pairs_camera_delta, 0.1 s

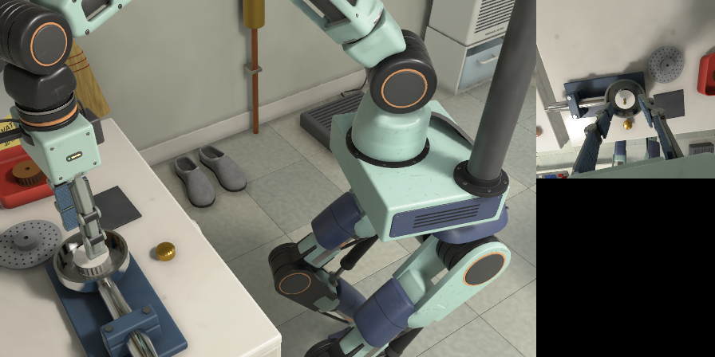R -246 67 791, 0 76 65, -64 -50 58, 56. Base. Camera 678, 0 -75 -66

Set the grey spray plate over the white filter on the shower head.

position x=-24 y=-14 z=+6 rotation rx=+0.3 ry=+1.5 rz=+1.0 | base forward=+0 left=+0 turn_left=+0.0
